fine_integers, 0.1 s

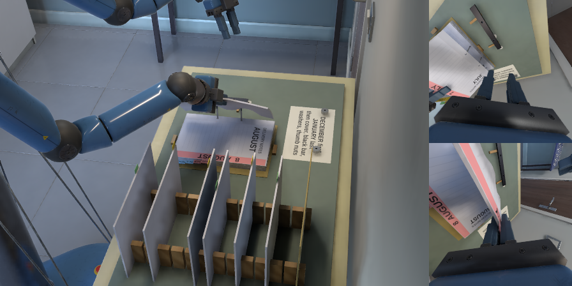R 569 191 210, 39 62 -68, 13 69 71, 8. L 595 482 244, 30 -36 -88, 76 65 0, 30. Base. Camera 651 -1073 1214, -6 73 -68, 100 3 -6
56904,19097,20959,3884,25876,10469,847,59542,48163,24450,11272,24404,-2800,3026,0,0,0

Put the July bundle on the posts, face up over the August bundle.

56793,18707,20513,3892,25978,10287,0,59542,48181,24447,11272,24404,-2798,3026,-1,-5,-2
